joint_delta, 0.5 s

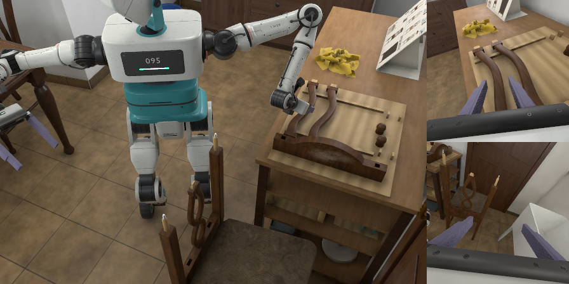R joints -40 75 56 112 -56 65 -64, 436 -347 1035, 52 67 -53, 85 -45 27, 128. L joints 46 109 -91 134 59 -100 -8, 48 570 832, -55 53 -64, 69 72 0, 56. Torso joints 314. Base. Camera 1215 184 1880, -69 0 -73, 3 100 -3

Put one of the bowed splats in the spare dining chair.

L464457452448458564531500 B500500500
